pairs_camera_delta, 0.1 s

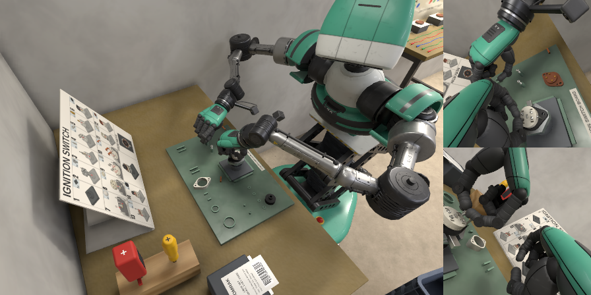R -61 -15 896, -45 84 31, -30 18 -94, 2, tips 17 34 106, 18 60 108, 6 43 74, -9 40 66, -22 39 59. L 39 26 858, 0 67 74, 72 51 -47, 0, tips 18 -38 107, 19 -53 108, 6 -44 68, -10 -42 60, -21 -40 55. Base. Camera 745, 0 -67 -74

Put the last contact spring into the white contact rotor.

R: position x=+0 y=+0 z=+0 grip=+1 thumb thumb_x=+0 thumb_y=+0 thumb_z=+0 index index_x=+0 index_y=+0 index_z=+0 middle middle_x=+0 middle_y=+0 middle_z=+1 ring ring_x=+0 ring_y=+0 ring_z=+0 little little_x=+0 little_y=+0 little_z=+0 | L: position x=+1 y=+1 z=+1 thumb thumb_x=+1 thumb_y=-3 thumb_z=-1 index index_x=+1 index_y=+3 index_z=-2 middle middle_x=+0 middle_y=+0 middle_z=+0 ring ring_x=+0 ring_y=+0 ring_z=+0 little little_x=+0 little_y=+0 little_z=+0
